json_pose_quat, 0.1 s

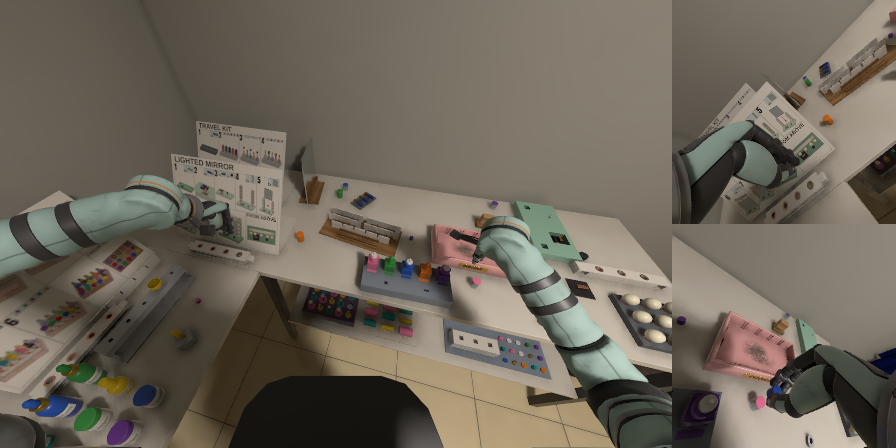R 443 -388 158, 0 -1 -100, 68 -73 1, 7, tips 13 27 105, 21 46 106, 6 47 105. L 461 273 251, 0 0 -100, -99 17 0, 0, tips 12 -38 102, 21 -41 105, 4 -42 106. Base. Head 0 45. Camera 93 0 673, 68 0 -73, 0 -100 0
{"right": {"position": [0.443, -0.388, 0.158], "rotation": [0.006, 0.930, 0.368, -0.002], "gripper": 0.007, "thumb": [0.013, 0.027, 0.105], "index": [0.021, 0.046, 0.106], "middle": [0.006, 0.047, 0.105]}, "left": {"position": [0.461, 0.273, 0.251], "rotation": [0.001, -0.643, 0.766, -0.001], "gripper": 0.000, "thumb": [0.012, -0.038, 0.102], "index": [0.021, -0.041, 0.105], "middle": [0.004, -0.042, 0.106]}, "base": [0.000, 0.000, 0.000], "head": [0.001, 0.786]}

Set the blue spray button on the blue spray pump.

{"right": {"position": [0.451, -0.336, 0.158], "rotation": [0.001, 0.914, 0.406, 0.000], "gripper": 0.000, "thumb": [0.014, 0.033, 0.102], "index": [0.020, 0.042, 0.104], "middle": [0.005, 0.045, 0.104]}, "left": {"thumb": [0.011, -0.038, 0.102], "index": [0.020, -0.039, 0.104]}}
